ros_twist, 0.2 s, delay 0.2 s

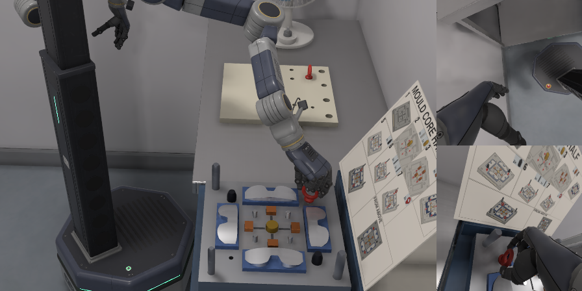R 200 -754 91, 0 2 -100, 42 -91 -1, 24, tips 13 19 124, 15 72 125, 6 45 63, -10 43 56, -22 42 51. L 116 257 63, -67 14 -73, -75 -9 66, 96, tips 15 12 123, 21 -106 124, 4 -106 125, -13 -107 122, -28 -104 102. Base. Camera -598 -1546 1087, 43 66 -62, 84 -54 1

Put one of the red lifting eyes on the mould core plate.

right_twist: {linear: {x: -0.001, y: 0.002, z: -0.003}, angular: {x: 0.00, y: 0.00, z: 0.00}}
right_gripper: {position: 0.011}
right_thumb: {thumb_x: -0.013, thumb_y: -0.105, thumb_z: 0.021}
right_index: {index_x: -0.009, index_y: 0.093, index_z: 0.025}
right_middle: {middle_x: 0.000, middle_y: 0.000, middle_z: 0.000}
right_ring: {ring_x: 0.000, ring_y: 0.000, ring_z: 0.000}
right_little: {little_x: 0.000, little_y: 0.000, little_z: 0.000}
left_twist: {linear: {x: 0.000, y: 0.000, z: 0.000}, angular: {x: 0.00, y: 0.00, z: 0.00}}
left_gripper: {position: 0.096}
left_thumb: {thumb_x: 0.000, thumb_y: 0.000, thumb_z: 0.000}
left_index: {index_x: 0.000, index_y: 0.000, index_z: 0.000}
left_middle: {middle_x: 0.000, middle_y: 0.000, middle_z: 0.000}
left_ring: {ring_x: 0.000, ring_y: 0.000, ring_z: 0.000}
left_little: {little_x: 0.000, little_y: 0.000, little_z: 0.000}
cmd_vel: {linear: {x: 0.000, y: 0.000}, angular: {z: 0.00}}
